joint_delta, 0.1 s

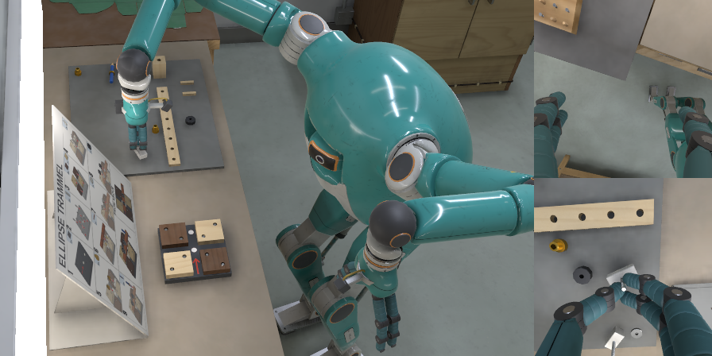R joints 123 77 -94 105 103 -79 -22, 513 -244 58, 0 0 -100, 28 96 0, 0, tips 0 -6 145, 12 8 146, -12 4 145. L joints 68 133 -30 106 -53 95 -78, 353 463 238, 0 0 -100, 0 -100 0, 126, tips 0 75 145, 12 -74 147, -12 -74 147. Torso joints 376. Base. Camera 929 986 1339, -37 -57 -73, -89 46 9

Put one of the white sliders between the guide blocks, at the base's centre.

R504501503499504494499501t500506497i500493497m500498499 B500500500
